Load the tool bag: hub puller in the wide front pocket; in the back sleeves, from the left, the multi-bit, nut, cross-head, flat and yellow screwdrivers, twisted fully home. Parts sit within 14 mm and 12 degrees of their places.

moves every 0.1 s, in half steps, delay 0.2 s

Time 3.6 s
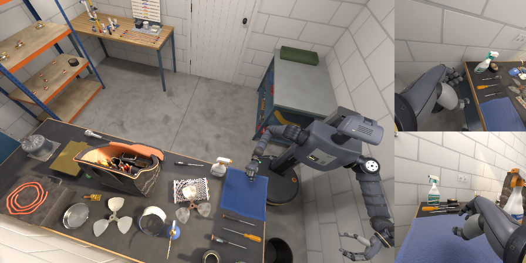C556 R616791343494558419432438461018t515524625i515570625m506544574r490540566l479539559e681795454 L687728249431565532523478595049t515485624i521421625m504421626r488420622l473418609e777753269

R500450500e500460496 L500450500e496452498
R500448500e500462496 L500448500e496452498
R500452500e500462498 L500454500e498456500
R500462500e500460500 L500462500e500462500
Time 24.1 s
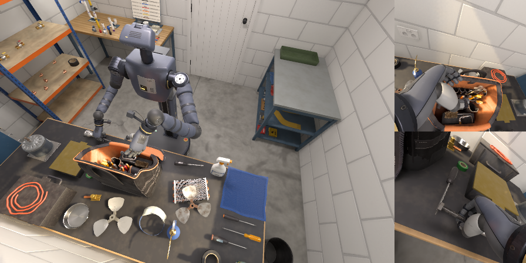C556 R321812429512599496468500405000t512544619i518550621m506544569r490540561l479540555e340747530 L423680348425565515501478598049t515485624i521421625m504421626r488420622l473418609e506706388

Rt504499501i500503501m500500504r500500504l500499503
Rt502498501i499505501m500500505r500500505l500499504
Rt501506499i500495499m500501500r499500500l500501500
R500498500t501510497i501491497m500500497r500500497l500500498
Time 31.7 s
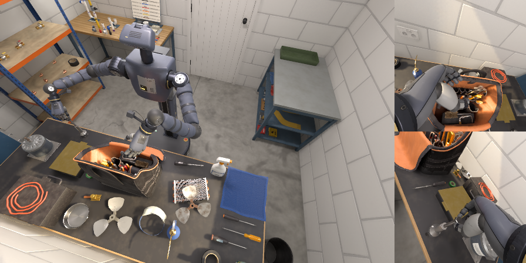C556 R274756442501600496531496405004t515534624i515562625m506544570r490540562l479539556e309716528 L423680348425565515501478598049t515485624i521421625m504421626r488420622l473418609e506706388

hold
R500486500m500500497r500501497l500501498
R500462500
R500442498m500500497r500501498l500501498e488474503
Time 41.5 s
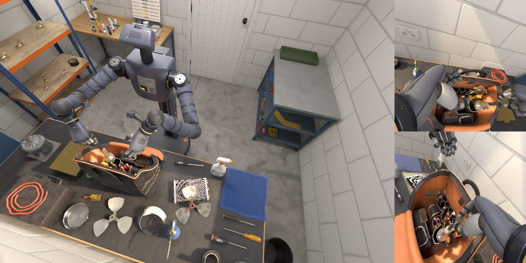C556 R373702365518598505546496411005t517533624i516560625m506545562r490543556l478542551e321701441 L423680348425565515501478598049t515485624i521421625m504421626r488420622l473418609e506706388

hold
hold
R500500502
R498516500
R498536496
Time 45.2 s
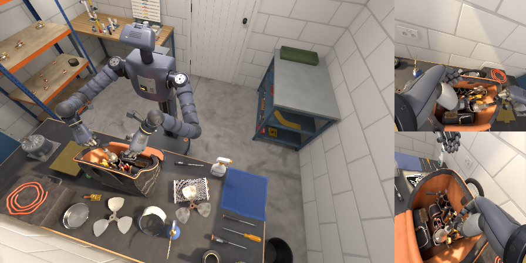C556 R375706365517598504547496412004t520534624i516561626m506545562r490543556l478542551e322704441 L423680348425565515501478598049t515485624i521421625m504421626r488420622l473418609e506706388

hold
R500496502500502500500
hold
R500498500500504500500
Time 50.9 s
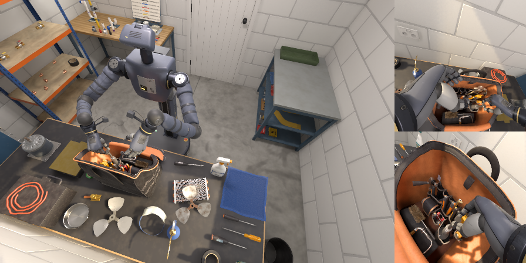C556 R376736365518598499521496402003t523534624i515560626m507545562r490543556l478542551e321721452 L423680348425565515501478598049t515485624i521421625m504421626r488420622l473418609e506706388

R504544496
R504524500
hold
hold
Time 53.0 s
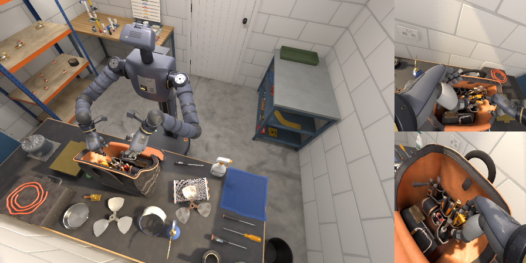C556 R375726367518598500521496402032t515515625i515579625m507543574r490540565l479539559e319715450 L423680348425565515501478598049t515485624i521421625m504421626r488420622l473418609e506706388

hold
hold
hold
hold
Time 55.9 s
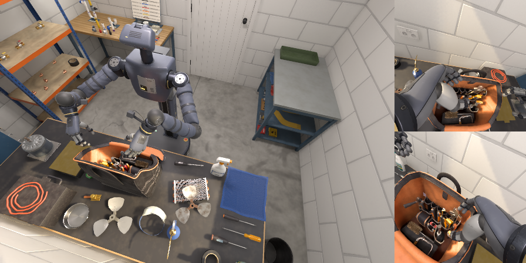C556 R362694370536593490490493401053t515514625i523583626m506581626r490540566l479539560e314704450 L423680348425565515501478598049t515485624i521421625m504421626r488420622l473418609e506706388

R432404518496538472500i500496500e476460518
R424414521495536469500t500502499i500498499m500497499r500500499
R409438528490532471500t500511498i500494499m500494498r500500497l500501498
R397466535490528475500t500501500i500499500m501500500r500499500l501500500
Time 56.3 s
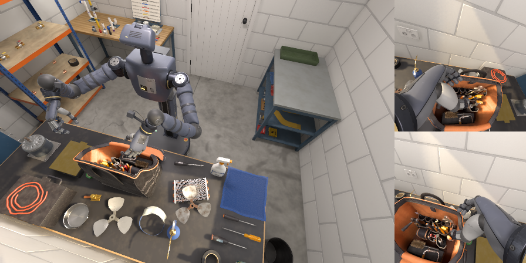C556 R348673373551583475462496408047t515516625i523578625m506577625r490540566l479539560e309696454 L424680348425565515501478598049t515485624i521421625m504421626r488420622l473418609e506706388

R392500539492526481500m500502501r500500501l500500501
R398524539493524485500t500495501
R419530533497518490500
R444526525499514494500
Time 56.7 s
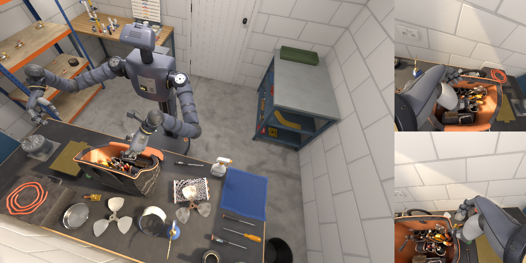C556 R325671380556572459443498418044t515517624i523576625m506577625r490540566l478539560e302700470 L423680348425565515501478598049t515485624i521421625m504421626r488420622l473418609e506706388

R473516512500508498500
R494506503
hold
hold
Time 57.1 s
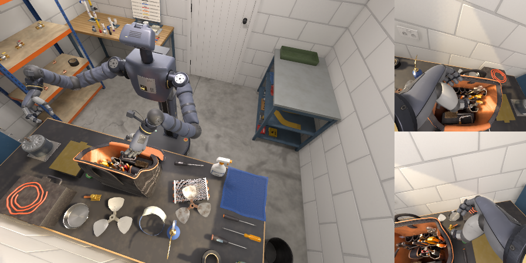C556 R317674384555570455438499422045t515517625i523577625m506577625r490540566l478539560e300703477 L423680348425565515501478598049t515485624i521421625m504421626r488420622l473418609e506706388

hold
B500500504
B500500510
B500500517
B500500524
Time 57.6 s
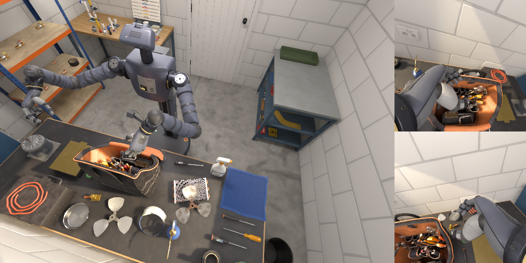C556 R318674383556570456439499421045t515517625i523577625m506577625r490540566l478539560e301703475 L424680348425565515500478598049t515485624i521421625m504421626r488420622l473418609e508706389

R504500498 B500500531
L504500500 B500500537
R502498498 B500500542
B500500548
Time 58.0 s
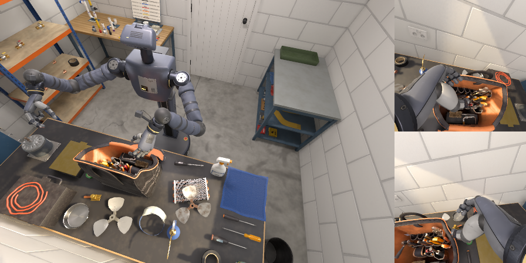C556 R328674374559570460445499416045t515517625i523577625m506577625r490540566l478539560e303703463 L436680347424565509493478597049t515485624i521421625m504421626r488420622l473418609e517706396

B500500554
R502500500 B500500560
B500500564
B500500568
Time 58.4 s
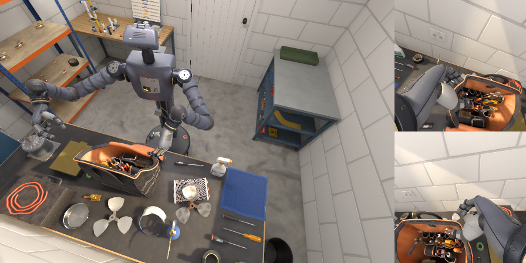C556 R348674358564570470458499409045t515517625i523577625m506577625r490540566l478539560e310703442 L459680349424565497478478595049t515485624i521421625m504421626r488420622l473418609e532706410

B500500572
L502500502 B500500575
R502498500 B500500578
B500500580
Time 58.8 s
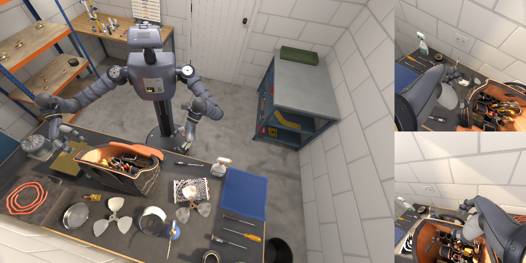C556 R379674343569570484479499402045t515517625i523577625m506577625r490540566l478539560e325703416 L490680357426565481458478588049t515485624i521421625m504421626r488420622l473418609e549706433

L502498500 B500500582
B500500583
R500500502 B500500584
B500500584
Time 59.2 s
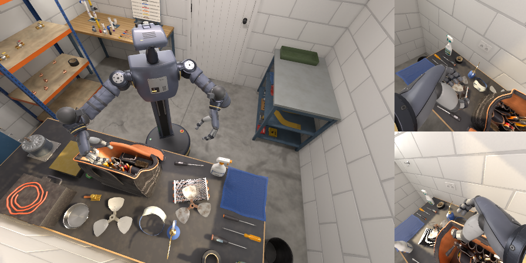C556 R419674334571570502503499400045t515517625i523577625m506577625r490540566l478539560e349703391 L523680375433565463438478575049t515485624i521421625m504421626r488420622l473418609e561706463

B500500584
B500500583
B500500581
B500500578
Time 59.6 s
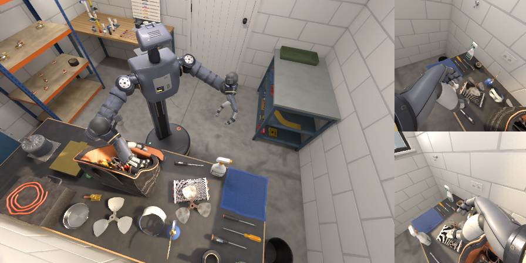C556 R461674335568570520528499404045t515517625i523577625m506577625r490540566l478539560e379703372 L551680401444565448421478557049t515485624i521421625m504421626r488420622l473418609e566706496

B500500575
B500500572
B500500568
L498500500 B500500563
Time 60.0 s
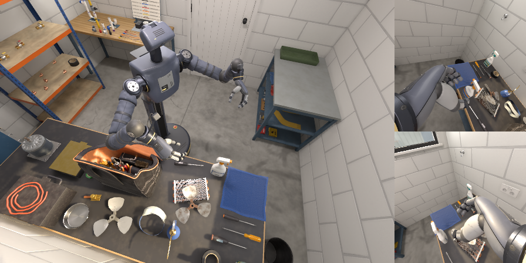C556 R499674345562570535550499413045t515517625i523577625m506577625r490540566l478539560e409703363 L571680430458565436410478537049t515485624i521421625m504421626r488420622l473418609e563706526

B500500559
B500500554
B500500548
R496500498 B500500542
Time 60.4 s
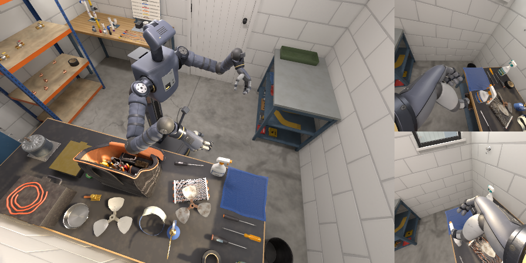C556 R526674360554570546566499425045t515517625i523577625m506577625r490540566l478539560e434703360 L581680457471565429404478519049t515485624i521421625m504421626r488420622l473418609e555706548

B500500536
L498498498 B500500530
B500500523
L498500498 B500500516
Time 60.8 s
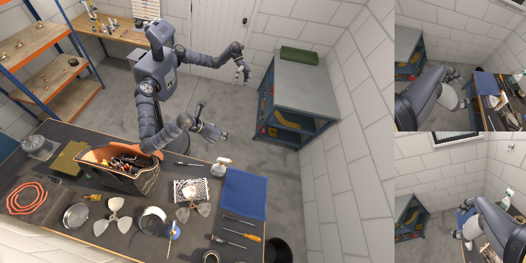C556 R542674372548570552574499433045t515517625i523577625m506577625r490540566l478539560e449703360 L585680475480564426403478507049t515485624i521421625m504421626r488420622l473418609e549706561

R498500498 L498500496 B500500510
B501500504
B506500500
B515500499
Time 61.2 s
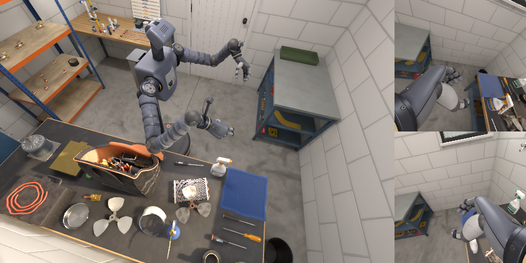C556 R548674376546571554577499437045t515517625i523577625m506577625r490540566l478539560e454703361 L585680481483565425402478503049t515485624i521421625m504421626r488420622l473418609e547706565

B525500499
L510506499 B534500500
B543500500
B550500500
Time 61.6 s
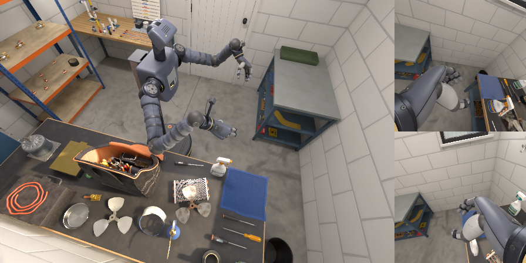C556 R554674374546570554577499436045t515517625i523577625m506577625r490540566l478539560e463703358 L592680479484565425402479503049t515485624i521421625m504421626r488420622l473418609e556706562

B555500499
B560500499
R500500500 B564500500
B566500500
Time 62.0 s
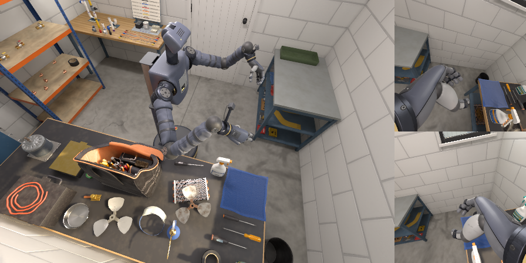C556 R576674366546570554577499436045t515517625i523577625m506577625r490540566l478539560e486703350 L614680472483565425402478503049t515485624i521421625m504421626r488420622l473418609e579706554

B567500500
B567500500
B565500500
B561500500
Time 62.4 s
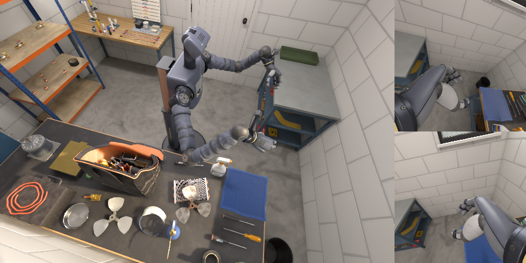C556 R604674357546570554577499436045t515517625i523577625m506577625r490540566l478539560e513703341 L642680462483565426402478503049t515485624i521421625m504421626r488420622l473418609e607706545

B556500500
B550500500
B543500499
B535500499
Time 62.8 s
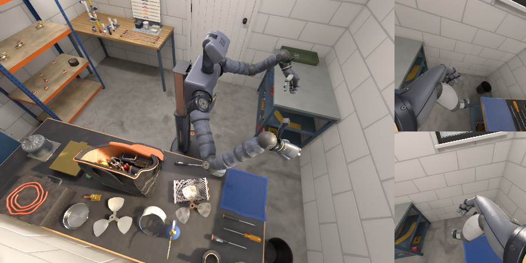C556 R629675349546571554577499436045t515517625i523577625m506577625r490540566l478539560e537703333 L667681454483565426402478503049t515485624i521421625m504421626r488420622l473418609e630706537

B527500500
B518500500
hold
hold
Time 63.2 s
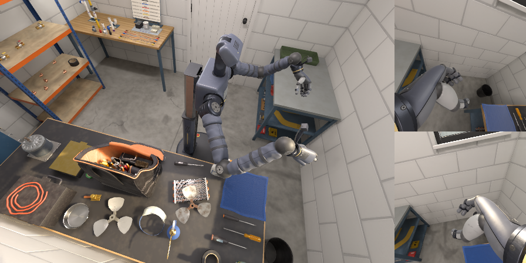C556 R642675344546570554577499436045t515517625i523577625m506577625r490540566l478539560e549703329 L681681449483565426402478503049t515485624i521421625m504421626r488420622l473418609e642706533

hold
hold
hold
hold
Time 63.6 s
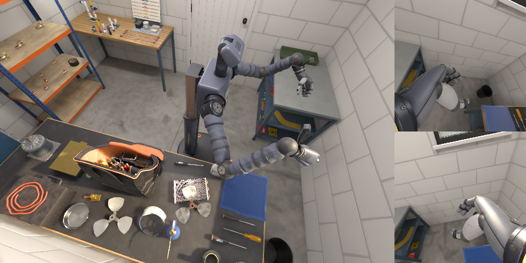C556 R642674344546570554577499436045t515517625i523577625m506577625r490540566l478539560e549703329 L680680449483565425402478503049t515485624i521421625m504421626r488420622l473418609e642706533

hold
hold
hold
hold
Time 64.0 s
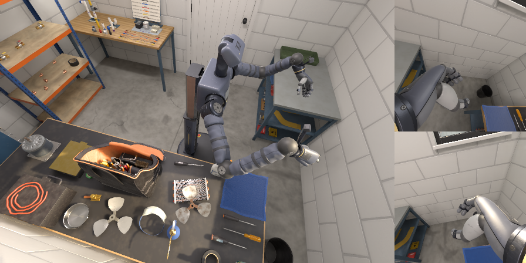C556 R643675344546570554577499436045t515517625i523577625m506577625r490540566l478539560e549703329 L681680449483565426402478503049t515485624i521421625m504421626r488420622l473418609e642706533

R481522482502506502500
R461546462506512505500
R445564445508516505500
R437576436508520505500
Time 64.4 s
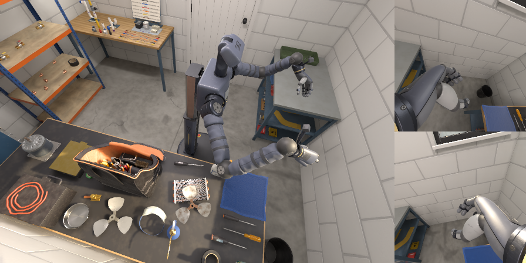C556 R640678341547570554575501434045t515517625i523577625m506577625r490540566l478539560e542704328 L681681449483564425402478503049t515485624i521421625m504421626r488420622l473418609e642706533

R439584436506522505500e405532512
R447590437501524506500e426544522
R453596438499524506500e441558531
R453598436497524506500e452566540
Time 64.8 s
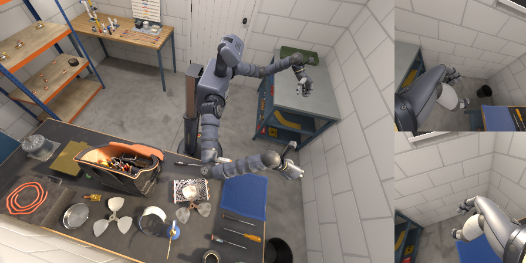C556 R627694328553569549564506423045t515517625i523577625m506577625r490540566l478539560e521712330 L681680449483565426402478503049t515485624i521421625m504421626r488420622l473418609e642706533

R448600433494524505500
R442598433492526505500
R435592436492526503500
R429586438492526503500
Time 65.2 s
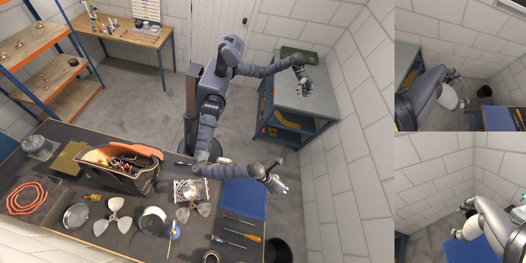C556 R617715313558572537549505413045t515517625i523577625m506577625r490540566l478539560e511726340 L681680449483565426402478503049t515485624i521421625m504421626r488420622l473418609e642706533

R421580437492526505500
R415574438492526505500
R409568440492526503500
R405564441494524503500
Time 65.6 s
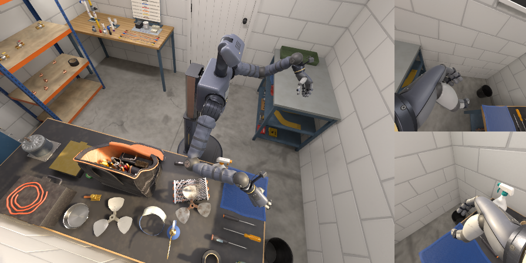C556 R600733298562576521530501405045t515517625i523577625m506577625r490540566l478539560e501736352 L681680449483565426402478503049t515485624i521421625m504421626r488420622l473418609e642706533

R403560443494524503500
R402558445494526503500
R402560445494526503500
R402560445494524503500e477510534
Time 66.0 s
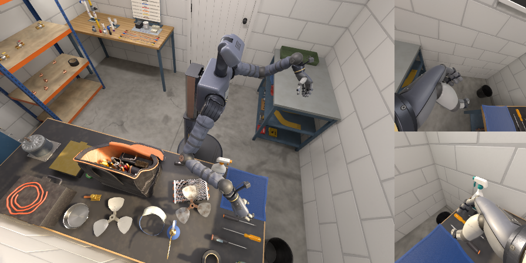C556 R579747284563578505512496401045t515517625i523577625m506577625r490540566l478539560e494741363 L681680449483565426402478503049t515485624i521421625m504421626r488420622l473418609e642706533

R406564446494524503500e481508528
R408568446494524503500
R414576448494522503500
R420584451494522503500
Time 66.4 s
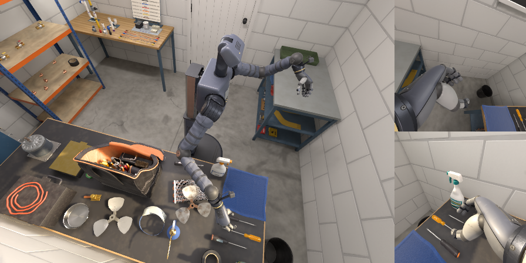C556 R558761272561579490494492401045t515517625i523577625m506577625r490540566l478539560e491743370 L681680449483565426402478503049t515485624i521421625m504421626r488420622l473418609e642706533

R438594452494520503500
R455606458496516502500
R479598470496512502500
R500578482498508502500
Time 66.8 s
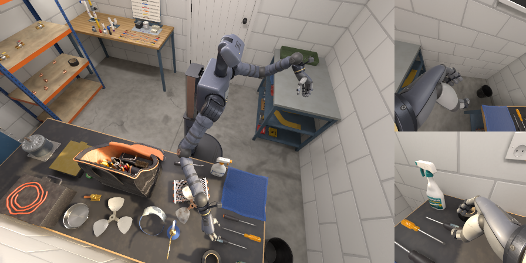C556 R542780261557579478479488403045t515517625i523577625m506577625r490540566l478539560e494746371 L681680449483565425402478503049t515485624i521421625m504421626r488420622l473418609e642706533

R507546493
hold
R502500500
hold
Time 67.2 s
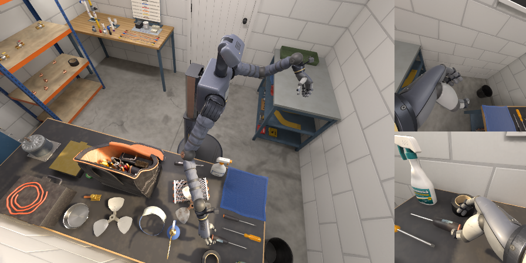C556 R540794257555580474475486404045t515517625i523577625m506577625r490540566l478539560e499747369 L681680449483565426402478503049t515485624i521421625m504421626r488420622l473418609e642706533

R502502500t500499500i500502500m500501500
R508518495
R515540487500502500500t500501500i500499500m500499500
R519550484
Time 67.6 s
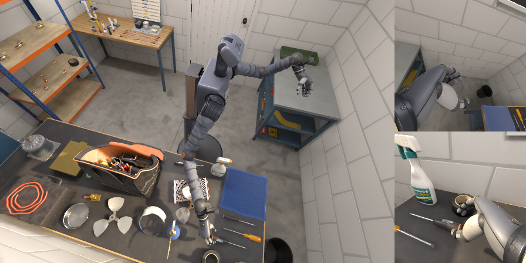C556 R541795257555580474475486404047t515516625i523578625m506578625r490540566l478539560e500747368 L681680449483565426402478503049t515485624i521421625m504421626r488420622l473418609e642706533

R519552486
R513544489
R508534495
R504518498
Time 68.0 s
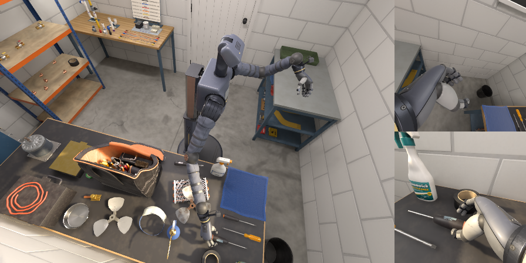C556 R545806254555580474474487404044t515517625i523576625m506576625r490540566l478539560e506746363 L681680449483565426402478503049t515485624i521421625m504421626r488420622l473418609e642706533

R500506500
hold
Rt500503500i500497500m500497500
Rt500505500i500495500m500495500
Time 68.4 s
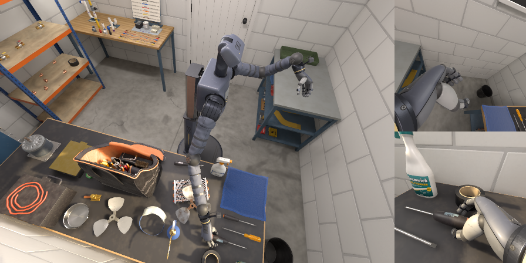C556 R546809253555580474474486404044t515517625i523576625m506576625r490540566l478539560e507746361 L681680449483565426402478503049t515485624i521421625m504421626r488420622l473418609e642706533

Rt500505500i500495500m500495500
Rt500505500i500495500m500495500
Rt500505500i500495500m500495500
Rt500505500i500499500m500495500
Rt499500500m500495500
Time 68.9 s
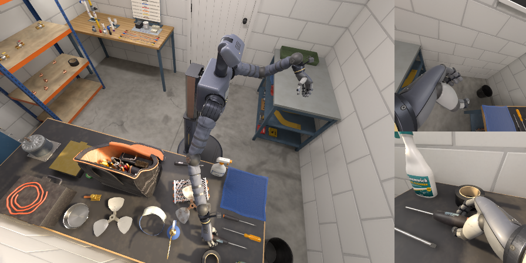C556 R546809253555580474474486404032t515523625i523570626m506570625r490540566l478539560e507746361 L681680449483565426402478503049t515485624i521421625m504421626r488420622l473418609e642706533

Rt500510497i500494498m500496498r500500499l501500499
Rt502523493i499487497m500491496r500500497l501500497
Rt503534487i498484495m500486493
Ri498484495m499485494r500500497l501500497
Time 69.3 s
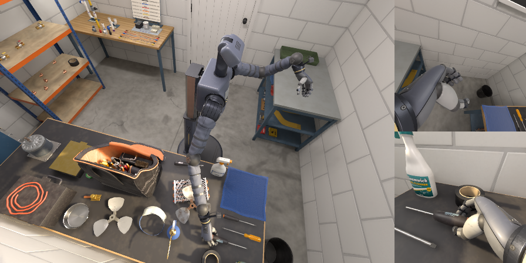C556 R546809253555580474474486404028t515525624i524568625m506567625r490540565l479539559e507746361 L681680449483565426402478503049t515485624i521421625m504421626r488420622l473418609e642706533

Ri498483495m499485494r500500497l501500497
Rt504531488r500500497
Rr500500497l500500498
hold
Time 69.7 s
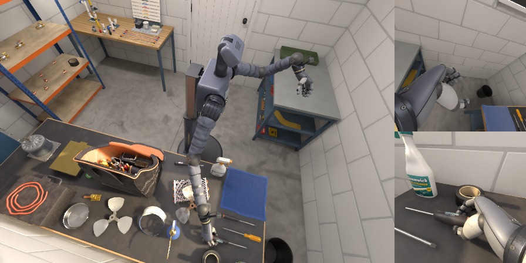C556 R546809253555579474474486404026t515526624i524568625m506567625r490540561l479539555e507746361 L681680449483565426402478503049t515485624i521421625m504421626r488420622l473418609e642706533

R500498500r500501497l500500498
R500474500500498498500
R498442502498494496500
R492408505499488492500r500501498l500501499
R487388511499482488500
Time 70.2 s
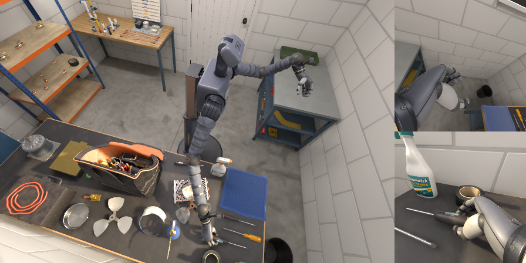C556 R546805253556579475475487404026t515526624i524568625m506567625r490541558l479539553e504745363 L681680449483565426402478503049t515485624i521421625m504421626r488420622l473418609e642706533

R486380517500474482500
R486382521500468480500r499502499l500501499e428448498
R488382523496464480500
R486380527494460477500
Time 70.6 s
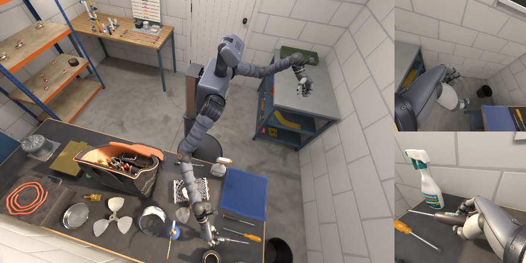C556 R543782256566573484489488401026t515526624i524568625m506567625r490542556l478540552e487736363 L681680449483565426402478503049t515485624i521421625m504421626r488420622l473418609e642706533

R485380529492456479500
R485378531488454481500
R487378531485456485500
R491378531481458488500
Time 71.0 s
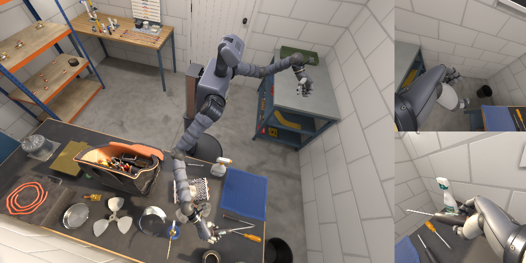C556 R541756263578562502517482403026t515526624i524568625m506567625r490543556l478541551e483732362 L681680449483565426402478503049t515485624i521421625m504421626r488420622l473418609e642706533

R495378530476462494500e490466475
R499376532472466502500e486460477
R503374534467468507500t506531489l500501500e486460479
R505376535463472511500e488460477
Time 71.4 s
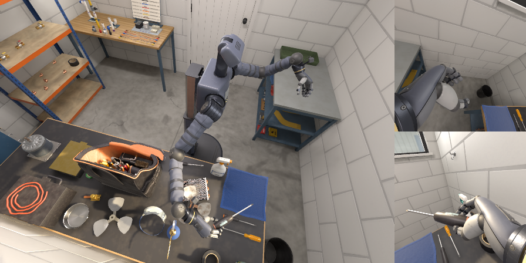C556 R539729270578560516543466416026t515526624i524568625m506567625r490543556l478541551e480725358 L681680449483565426402478503049t515485624i521421625m504421626r488420622l473418609e642706533

R509376537459476514500e490460479
R510378541454478518500e492458479
R510386547452478522500e492460481
R509394553452480524500e494462481
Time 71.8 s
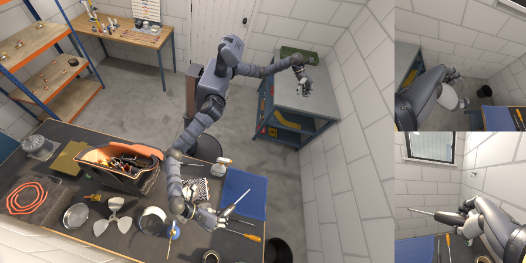C556 R540703278568572511562450440026t516526624i524568625m506566625r490543556l478542551e478716354 L681680449483565426402478503049t515485624i521421625m504421626r488420622l473418609e642706533

R505416553458484522500e495470488
R502444546466486517500e497480494
R500470528481490510500
R499490510494496503500t503532488
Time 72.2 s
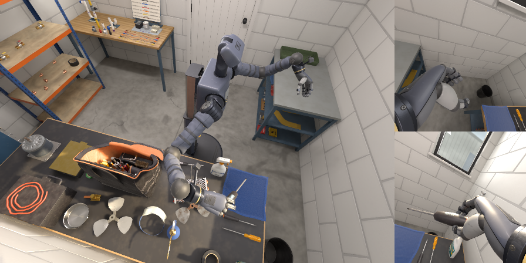C556 R541683288554584493578447467026t516526624i524568625m506566625r490543556l478542551e476709351 L681680449483565426402478503049t515485624i521421625m504421626r488420622l473418609e642706533

hold
hold
hold
B500500496
